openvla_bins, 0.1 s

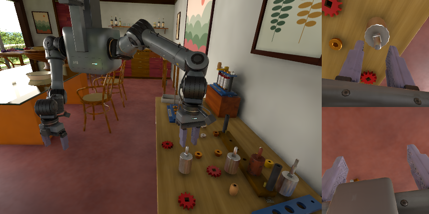R -520 190 820, -4 92 40, -98 -12 19, 94. L 101 128 607, -3 92 38, -95 9 -29, 36. Base. Camera 1303, 4 -92 -40

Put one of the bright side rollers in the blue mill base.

128 128 128 128 128 128 255 128 134 131 128 128 128 97 128 128 128
